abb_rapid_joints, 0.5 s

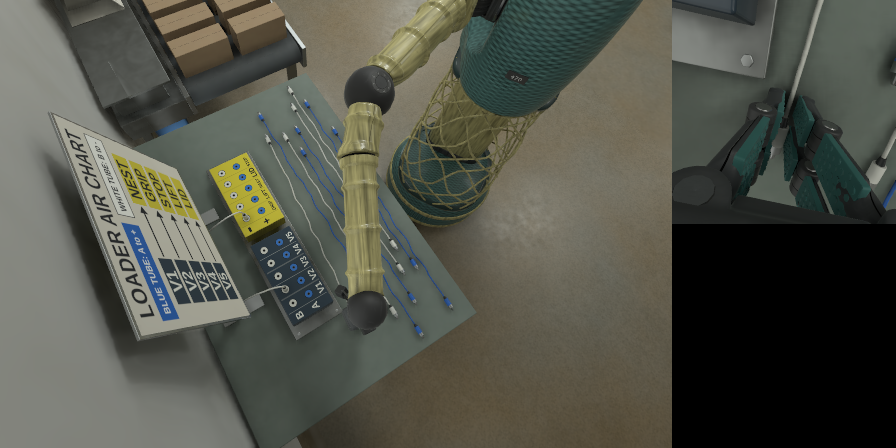R joints 95 15 65 48 110 75 157, 1002 -116 840, 0 0 -100, -80 60 0, 12. Torso joints 609. Base. Camera 1116 -165 1809, -32 -12 -94, -45 89 4
MoveAbsJ [94.5,14.6,64.7,48.4,109.7,75.4,157.5], vmax, fine, tool0;
g_MoveTo 11.8;
Set_torso [609.3];
Set_base [0.0,0.0,0.0];

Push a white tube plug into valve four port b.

MoveAbsJ [95.9,14.7,64.6,49.0,109.6,76.4,157.3], vmax, fine, tool0;
g_MoveTo 0.0;
